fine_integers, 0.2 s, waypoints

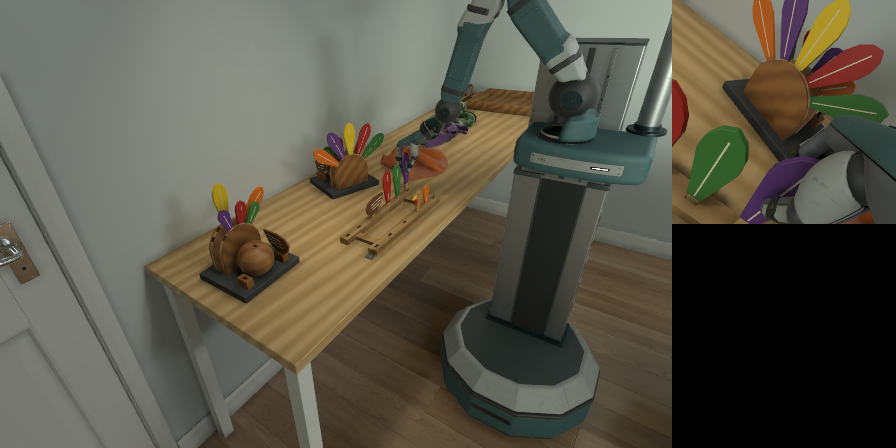R 127 -438 101, 12 -2 -99, -5 -100 2, 2, tips 15 38 124, 24 55 126, 7 55 126. Base. Camera 1253 150 653, -67 -54 -52, -60 80 -7
12698,-43825,10149,31162,-823,1900,158,1540,3847,12432,2450,5472,12595,689,5538,12566,0,0,0

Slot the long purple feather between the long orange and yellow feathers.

17079,-48044,16149,31114,-873,1894,0,1629,4883,12152,2315,4937,12415,622,5092,12337,-22,0,6
